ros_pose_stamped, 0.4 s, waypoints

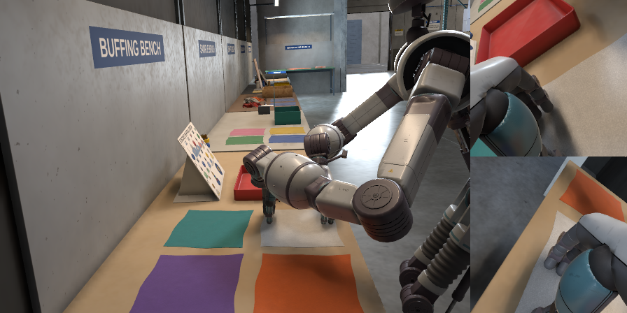R 381 158 22, 0 0 -100, -24 97 0, 60, tips 22 17 153, 30 98 155, 6 98 154. L 574 203 27, 0 0 -100, -23 97 0, 59, tips 21 -18 154, 30 -98 154, 6 -98 154. Base. Camera 208 1539 586, 33 -91 -24, -94 -33 -5
right_pose: {position: {x: 0.3813, y: 0.1576, z: 0.0224}, orientation: {x: -0.119, y: 0.993, z: -0.002, w: 0.001}}
right_gripper: {position: 0.0602}
right_thumb: {thumb_x: 0.0216, thumb_y: 0.0175, thumb_z: 0.1533}
right_index: {index_x: 0.0297, index_y: 0.0977, index_z: 0.1546}
right_middle: {middle_x: 0.0056, middle_y: 0.0984, middle_z: 0.1544}
left_pose: {position: {x: 0.5737, y: 0.2035, z: 0.0271}, orientation: {x: -0.116, y: 0.993, z: 0.002, w: 0.001}}
left_gripper: {position: 0.0592}
left_thumb: {thumb_x: 0.0212, thumb_y: -0.0183, thumb_z: 0.1535}
left_index: {index_x: 0.0299, index_y: -0.0979, index_z: 0.1545}
left_middle: {middle_x: 0.0062, middle_y: -0.0978, middle_z: 0.1544}
base: {forward: 0.0000, left: 0.0000, turn_left: 0.000}

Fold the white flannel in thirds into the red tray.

right_pose: {position: {x: 0.3804, y: 0.1574, z: 0.0168}, orientation: {x: -0.119, y: 0.993, z: -0.002, w: 0.001}}
right_gripper: {position: 0.0605}
right_thumb: {thumb_x: 0.0217, thumb_y: 0.0172, thumb_z: 0.1533}
right_index: {index_x: 0.0297, index_y: 0.0977, index_z: 0.1547}
right_middle: {middle_x: 0.0055, middle_y: 0.0978, middle_z: 0.1544}
left_pose: {position: {x: 0.5736, y: 0.2034, z: 0.0217}, orientation: {x: -0.117, y: 0.993, z: 0.002, w: 0.001}}
left_thumb: {thumb_x: 0.0215, thumb_y: -0.0185, thumb_z: 0.1536}
left_index: {index_x: 0.0299, index_y: -0.0973, index_z: 0.1546}
left_middle: {middle_x: 0.0063, middle_y: -0.0979, middle_z: 0.1544}
base: {forward: 0.0000, left: -0.0001, turn_left: 0.000}
